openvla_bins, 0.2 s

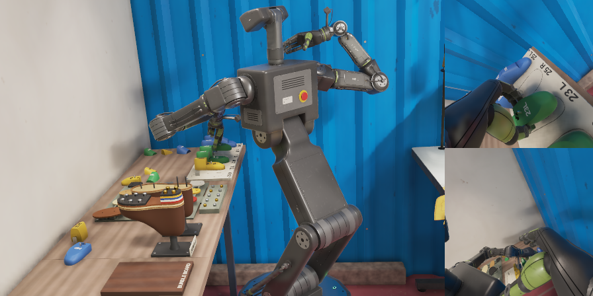R 306 -434 2083, -62 62 -47, -72 -22 66, 96, tips 15 -12 123, 21 106 124, 4 106 125, -13 107 122, -28 104 102. L -29 -15 2269, -17 93 32, -16 29 -94, 41, tips 15 -18 124, 24 -75 125, 7 -73 125, -10 -43 55, -22 -41 51. Base. Camera 694, -9 -95 -29

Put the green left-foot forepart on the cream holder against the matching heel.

128 128 128 128 128 128 255 128 128 128 128 128 128 128 128 128 128 128 128 128 128 128 129 131 128 128 127 128 70 128 128 128 128 128 128 128 128 128 128 128 128 128 128 128 128 128 128
